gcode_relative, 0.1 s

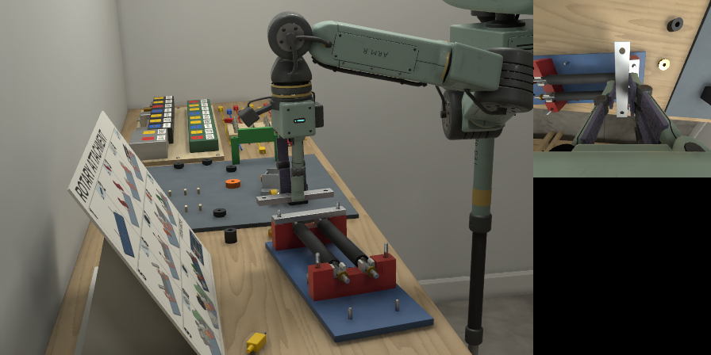R 704 250 122, 0 -1 -100, -7 -100 1, 19. Base. Camera 1058 1336 483, -26 -92 -29, -96 29 -5

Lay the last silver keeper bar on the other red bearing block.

G91 G1 X-3.3 Y23.2 Z1.6 A0.0 B0.0 C0.0 S11.5
